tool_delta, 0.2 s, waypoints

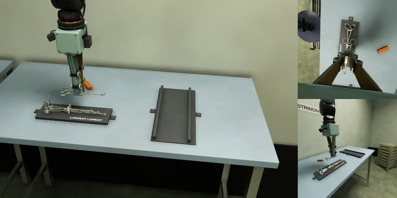R -245 625 1078, 2 100 0, 11 0 99, 15. Camera 746, 1 53 85, 100 -3 0

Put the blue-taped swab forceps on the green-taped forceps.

R548498503500502500485
